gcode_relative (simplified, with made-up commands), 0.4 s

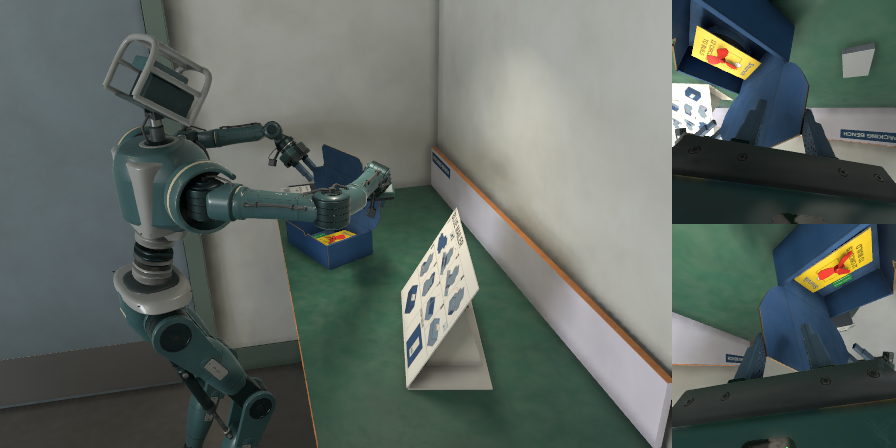R 594 -165 198, 36 60 -72, -86 51 0, 43. L 594 177 197, 36 -61 -71, 87 50 0, 44. Base. Camera -436 -1577 944, 49 77 -42, 83 -56 -6

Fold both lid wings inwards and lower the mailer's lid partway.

T1 G91 G1 X-13.0 Y8.1 Z0.3 A-0.1 B0.0 C-9.2 S37.0
T2 G91 G1 X-11.4 Y-7.1 Z0.0 A0.5 B-0.1 C9.3 S37.7
